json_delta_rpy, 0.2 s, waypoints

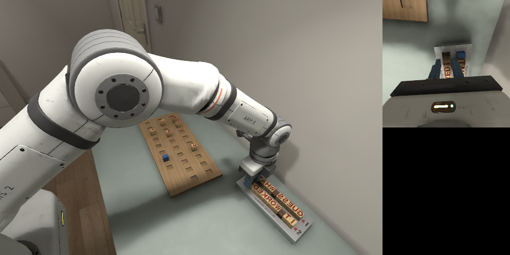R 709 -66 894, 1 0 -100, 100 9 1, 27. Base. Camera 360 -267 1417, 39 65 -65, 87 -50 1

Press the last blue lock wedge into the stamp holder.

{"arm": {"position": {"x": -21.0, "y": 23.7, "z": 20.0}, "rotation": {"roll": -0.1, "pitch": -0.2, "yaw": -0.5}}, "base": {"forward": -0.5, "left": 0.0, "turn_left": 0.0}}
